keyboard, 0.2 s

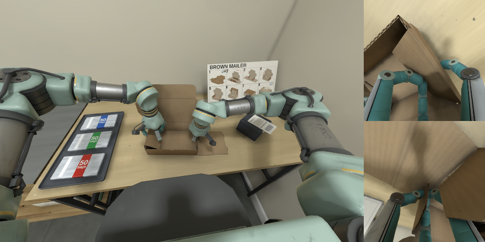R 77 502 390, -2 95 32, -100 -1 -4, 0, tips 0 -8 145, 6 4 145, -4 6 145. L -121 476 364, 3 100 0, -99 3 10, 29, tips 0 46 147, 7 -8 125, -8 -9 125. Base. Camera 520, 0 72 70, 100 0 0

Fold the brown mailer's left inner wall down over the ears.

R> a1 z24 L> r9 w1 e1 l1 x21 thumb 0 -8 -4 index -7 4 -1 middle 7 4 -2
